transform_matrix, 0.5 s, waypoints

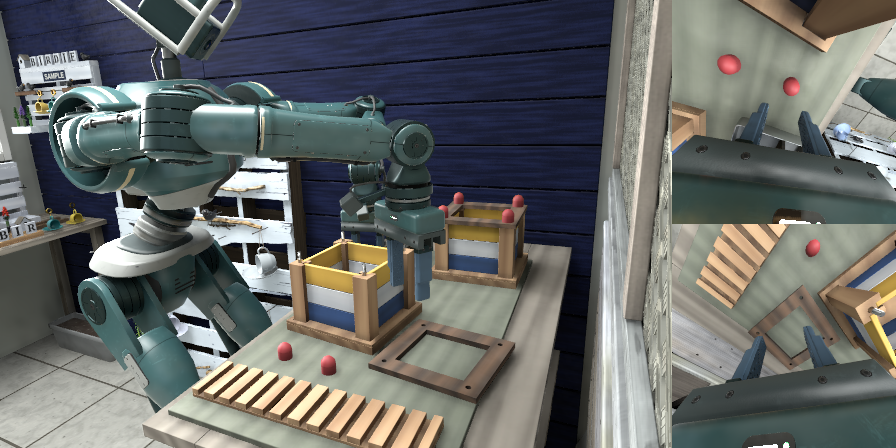R 584 -133 165, 0 0 -100, -82 57 0, 54. L 364 199 65, 0 0 -100, -99 -11 0, 43. Base. Camera 820 -773 451, -47 84 -27, 88 47 -6
right matrix: -0.570 -0.822 -0.004 0.584 -0.822 0.570 0.001 -0.133 0.001 0.004 -1.000 0.165; gripper: 0.054
left matrix: 0.107 -0.994 0.003 0.364 -0.994 -0.107 0.003 0.199 -0.002 -0.003 -1.000 0.065; gripper: 0.043
base: 0.000 0.000 0.000

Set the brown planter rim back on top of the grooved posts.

right matrix: -1.000 0.012 0.002 0.586 0.012 1.000 0.007 -0.134 -0.002 0.007 -1.000 0.064
